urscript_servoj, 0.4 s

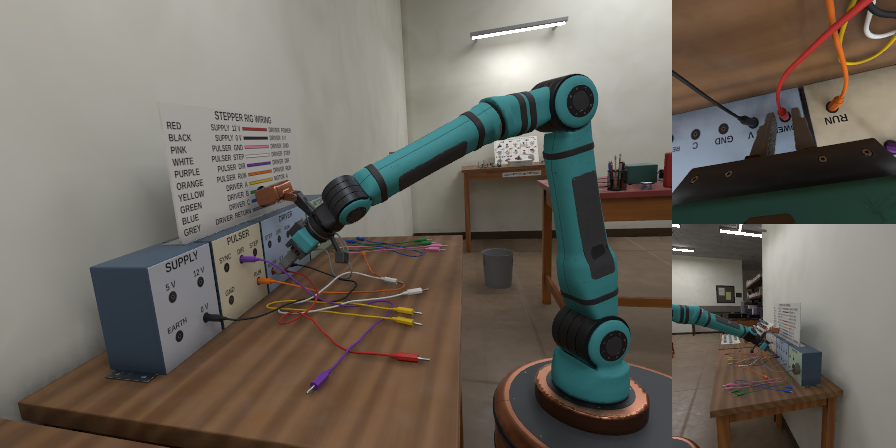R joints -48 5 107 -46 32 62, 640 511 56, 72 22 -66, -30 95 -1, 22. Camera 4 1161 310, 58 -80 -18, -81 -57 -9
servoj([-0.8349, 0.0833, 1.8679, -0.8021, 0.5645, 1.0860])
rq_move(204)

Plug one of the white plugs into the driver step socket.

servoj([-0.8200, -0.0028, 1.9163, -0.4992, 0.4951, 0.6660])
